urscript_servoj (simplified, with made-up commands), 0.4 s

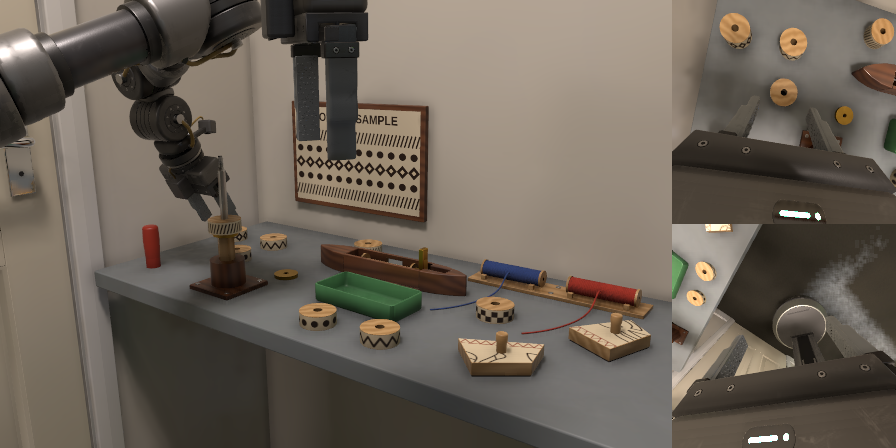R joints 153 -14 -131 87 -26 62 -154, 453 62 300, 0 0 -100, 0 -100 0, 110. L joints 111 18 100 110 68 -17 -2, 402 678 89, 40 30 -87, 60 -80 0, 66. Torso joints 597. Base. Camera 330 -474 366, 23 94 -25, 97 -24 -2
right: servoj([2.6620, -0.2435, -2.2946, 1.5165, -0.4531, 1.0865, -2.6940])
right: rq_move(0)
left: servoj([1.9452, 0.3130, 1.7455, 1.9223, 1.1903, -0.2906, -0.0382])
left: rq_move(102)
set_torso([0.597])
set_base([0.000, 0.000, 0.0000])

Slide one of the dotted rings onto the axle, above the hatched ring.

right: servoj([2.6618, -0.2445, -2.2948, 1.5156, -0.4532, 1.0871, -2.6940])
left: servoj([1.9288, 0.3232, 1.7636, 1.9239, 1.1888, -0.3138, -0.0468])
set_base([0.000, 0.000, 0.0004])
